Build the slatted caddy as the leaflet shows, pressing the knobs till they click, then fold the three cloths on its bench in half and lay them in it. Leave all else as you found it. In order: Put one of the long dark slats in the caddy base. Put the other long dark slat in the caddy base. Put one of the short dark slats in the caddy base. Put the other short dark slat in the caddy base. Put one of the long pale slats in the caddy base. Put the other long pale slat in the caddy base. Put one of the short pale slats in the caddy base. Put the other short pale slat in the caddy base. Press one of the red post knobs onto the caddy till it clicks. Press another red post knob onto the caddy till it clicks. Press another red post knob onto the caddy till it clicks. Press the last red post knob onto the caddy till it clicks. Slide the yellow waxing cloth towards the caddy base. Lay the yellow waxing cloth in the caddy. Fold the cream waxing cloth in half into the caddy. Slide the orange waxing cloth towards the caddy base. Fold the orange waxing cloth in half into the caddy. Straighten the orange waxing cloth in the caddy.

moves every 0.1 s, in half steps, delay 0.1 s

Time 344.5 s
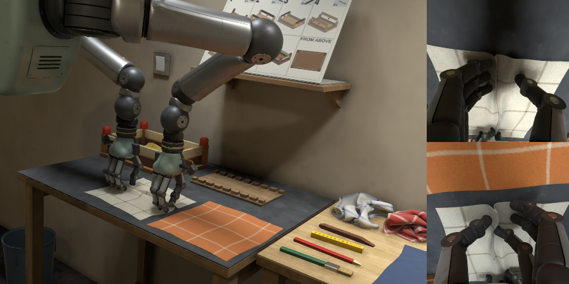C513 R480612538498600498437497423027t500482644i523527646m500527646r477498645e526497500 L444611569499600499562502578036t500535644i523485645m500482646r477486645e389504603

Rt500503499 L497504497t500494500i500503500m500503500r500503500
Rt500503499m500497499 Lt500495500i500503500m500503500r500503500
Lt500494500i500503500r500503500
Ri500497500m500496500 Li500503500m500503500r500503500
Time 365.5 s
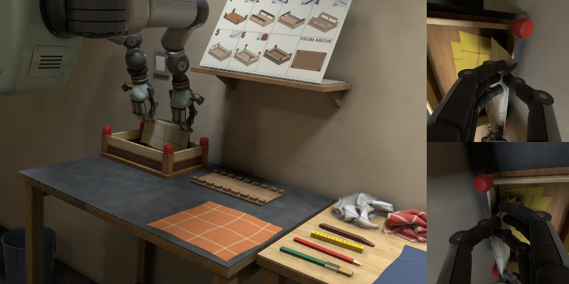C513 R486578639521595524443532424003t500495641i523510644m500516645r477495644e483481553 L446579665520595524557469576001t500516643i523504644m500498646r477504644e369483615

R502474502497502493500 L501482504497500493500
R506480508499500496500 L505486507499498496500
R510484510501498496500 L509488512501498496500
R513488515 L513490515
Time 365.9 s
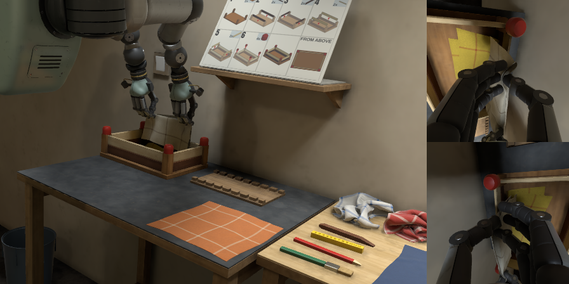C513 R487572641525594522444533424003t500495641i523510644m500516645r477495644e479479555 L447575667525594522555468577001t500516643i523504644m500498646r477504644e368482615

R514490518500500498500 L512492517500500498500
R513494515500500498500 L511494515500498498500
R508496510 L506498512500498498500
R503498503500500498500 L503498505
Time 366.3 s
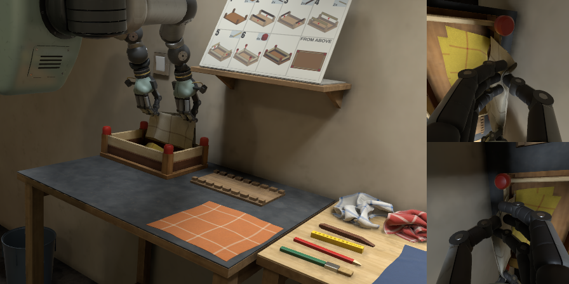C513 R490570645526594523445534424003t500495641i523510644m500516645r477495644e475480557 L450574671526594522554467577001t500516643i523504644m500498646r477504644e371483614

R500498498
hold
L497498495
hold
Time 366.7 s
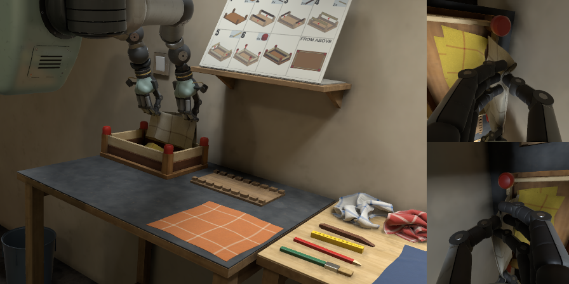C513 R490570646527593523446535424003t500495641i523510644m500516645r477495644e473481558 L451574672526594523554466577001t500516643i523504644m500498646r477504644e372484614

hold
hold
hold
R500506492500500502500 L497506495
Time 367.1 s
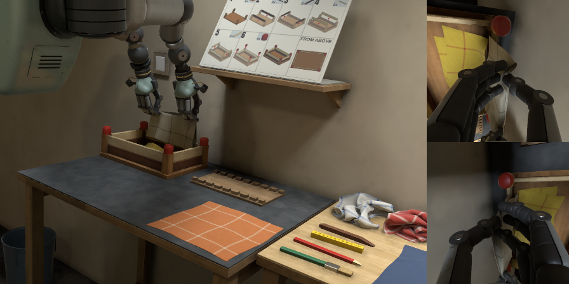C513 R490570646527593523446535424003t500495641i523510644m500516645r477495644e473481558 L451574672526594523554466577001t500516643i523504644m500498646r477504644e372484614

R496514489498500502500 L494514490498500502500
R493522486495500503500 L491522488495502503500
R490524481495502503500 L487522485495502503500
R485522476495502503500 L484522480495502503500
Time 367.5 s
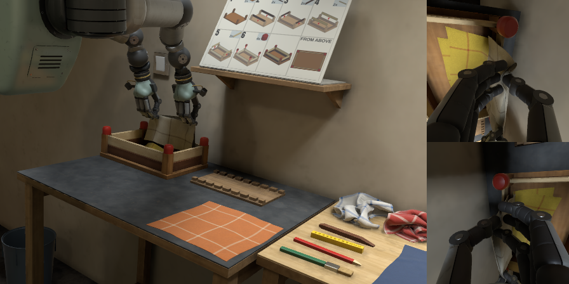C513 R489574645526594521445532423003t500495641i523510644m500516645r477495644e473483558 L449578670525595520555469578001t500516643i523504644m500498646r477504644e373485613

R483520474495502503500 L483520476495502503500
R484516472497502503500 L483516474497502503500e498502502
R484512472497502503500 L483512476497500503500
R485506476 L486506480497500503500
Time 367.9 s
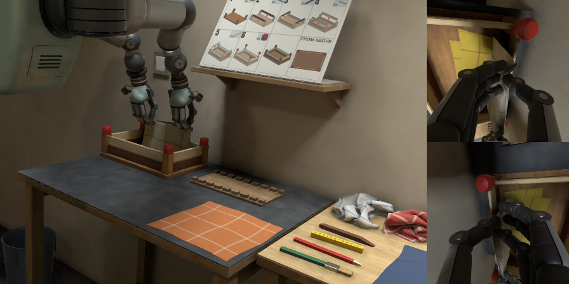C513 R485579639523596517443528423003t500495641i523510644m500516645r477495644e476484557 L446583665523596517557473578001t500516643i523504644m500498646r477504644e370485615

R490504481498502502500 L489504485
R494500488 L492500490
hold
hold
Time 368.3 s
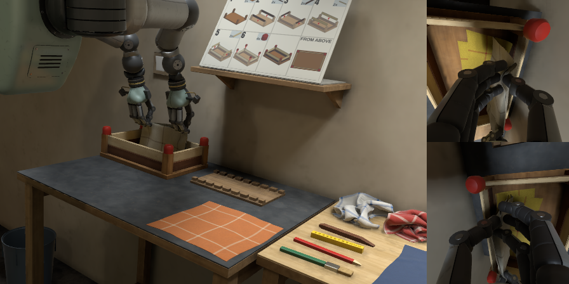C513 R483580637523596516442526423003t500495641i523510644m500516645r477495644e477483557 L444584663522596516557474578001t500516643i523504644m500498646r477504644e368485615

hold
hold
hold
hold
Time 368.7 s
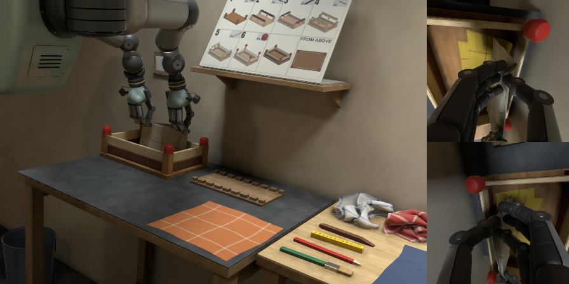C513 R483580637523596516442526423003t500495641i523510644m500516645r477495644e477483557 L444584663522596516557474578001t500516643i523504644m500498646r477504644e368485615

hold
hold
hold
hold
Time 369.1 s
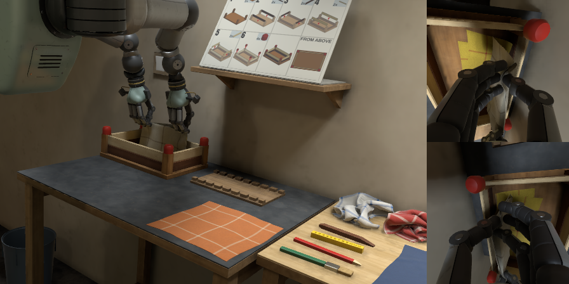C513 R483580637523596516442526423003t500495641i523510644m500516645r477495644e477483557 L444584663522596516557474578001t500516643i523504644m500498646r477504644e368485615

hold
R496500491498500502500 L495500493498500502500
R491504486 L491502486495500503500
R488508481497500503500 L486506480495500503500
R487510477495502505500 L484510478495502503500
R486510478495502505500 L486510482495502505500
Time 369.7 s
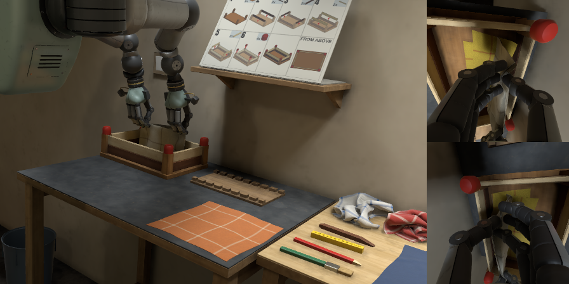C513 R481581635521597514441523422003t500495641i523510644m500516645r477495644e478484556 L442585661520597513558478579001t500516643i523504644m500498646r477504644e367486616

R488512481495502505500 L487512485495502505500
R493510484495502503500 L492510488495502503500
R496508489496500501500 L494508490497500503500
R497502493498500502500
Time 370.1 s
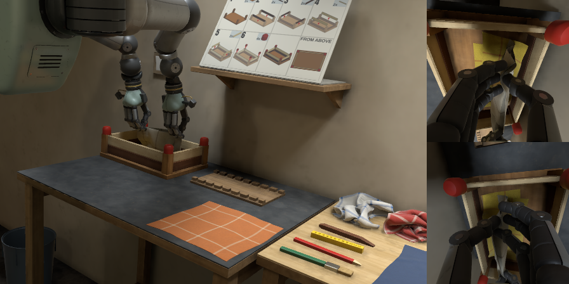C513 R479584632518598509440519422003t500495641i523510644m500516645r477495644e478485556 L440588658517598509560482578001t500516643i523504644m500498646r477504644e368487615

hold
hold
hold
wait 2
R499488496502500498500 L499488496500500498500
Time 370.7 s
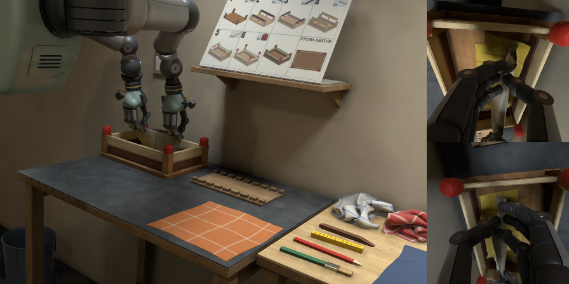C513 R479584631517598509440518422003t500495641i523510644m500516645r477495644e478486557 L440588658517598509559483579001t500516643i523504644m500498646r477504644e368487615

R499476496503500497500 L499476496501500496500
R499464496503498495500 L497468497503498495500
R500460498506498493500e496474501 L496466499505498495500
R503462503506498493500 L500466502506498493500
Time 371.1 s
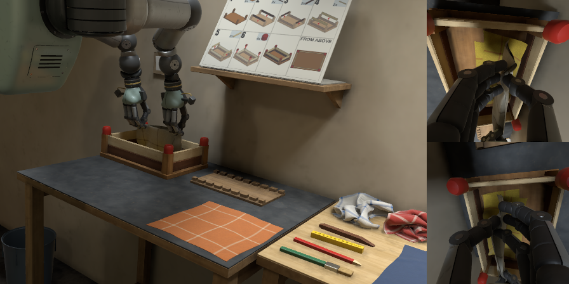C513 R479580631520597511441520422003t500495641i523510644m500516645r477495644e479482556 L440584658519598510559481579001t500516643i523504644m500498646r477504644e365484616

R505468505503498495500 L503472503506498493500
R513472513503498495500 L511476513505498495500
R519478523503498495500 L517480522503498497500
R523486526 L521486525503498497500
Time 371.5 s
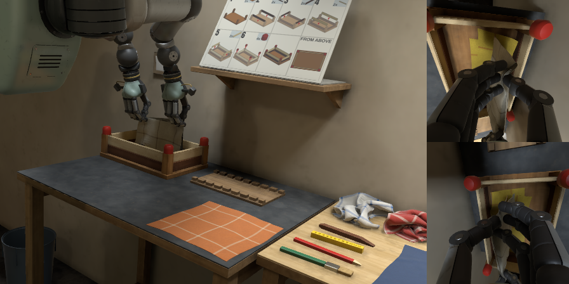C513 R480573634524596514443526422003t500495641i523510644m500516645r477495644e479477555 L441578660523596515556475578001t500516643i523504644m500498646r477504644e361481617

R522494528502500498500 L520494527
R521498525502500498500 L519498525
R521500525 L519496527502498498500
R521500525502500498500 L519496525
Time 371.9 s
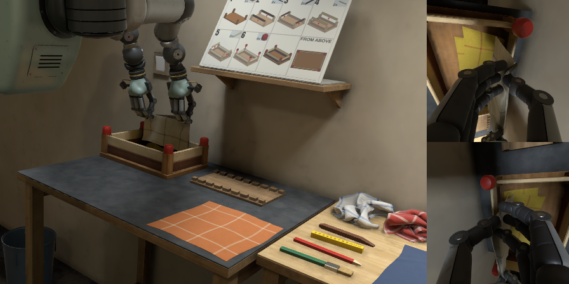C513 R486571641526595516444528422003t500495641i523510644m500516645r477495644e471481559 L447576667525596516555473579001t500516643i523504644m500498646r477504644e370483615

R520498521 L517498522
R515498514 L512498517
R510498510 L509498512502500498500
R504498501502498498500 L503498505
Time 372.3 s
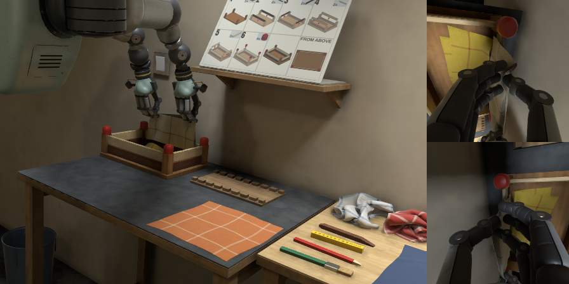C513 R490571647526595516444529422003t500495641i523510644m500516645r477495644e462487562 L450576672525595516555472579001t500516643i523504644m500498646r477504644e377486612

R499496496
hold
hold
hold
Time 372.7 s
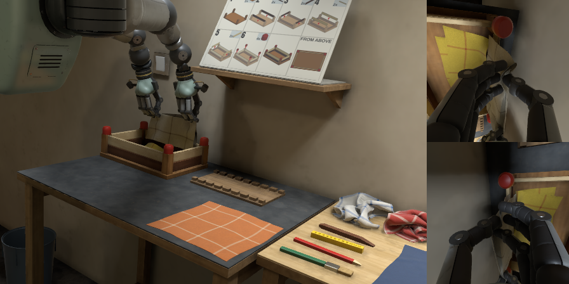C513 R490571648527595517445530422003t500495641i523510644m500516645r477495644e462487562 L451576673526595517555471579001t500516643i523504644m500498646r477504644e377486611

hold
R498498489
R499498487
R501498488
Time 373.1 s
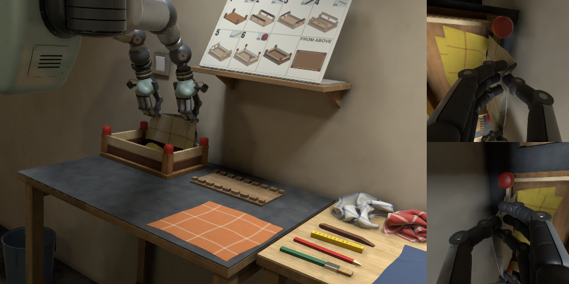C513 R490571648527595517445530422003t500495641i523510644m500516645r477495644e464486561 L451576673526595517555471579001t500516643i523504644m500498646r477504644e377486611

hold
hold
hold
hold
